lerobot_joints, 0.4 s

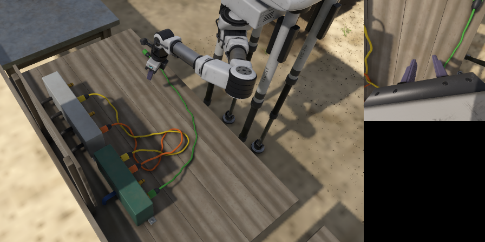R joints -55 105 86 143 84 68 -27, 546 -141 108, 12 -22 -97, -88 -47 0, 40. Torso joints 618. Base. Camera 1081 673 1133, -39 -43 -82, -79 60 6
{"j1.pos": -54.7, "j2.pos": 105.2, "j3.pos": 85.7, "j4.pos": 142.7, "j5.pos": 84.1, "j6.pos": 67.7, "j7.pos": -27.5, "grip.pos": 36, "t1.pos": 618.3, "forward.pos": 0.0, "left.pos": 0.0, "turn_left.pos": 0.0}

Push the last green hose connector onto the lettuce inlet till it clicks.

{"j1.pos": -36.2, "j2.pos": 105.8, "j3.pos": 88.3, "j4.pos": 142.6, "j5.pos": 87.2, "j6.pos": 65.9, "j7.pos": -34.5, "grip.pos": 36, "t1.pos": 618.3, "forward.pos": -0.1, "left.pos": 0.0, "turn_left.pos": 0.0}
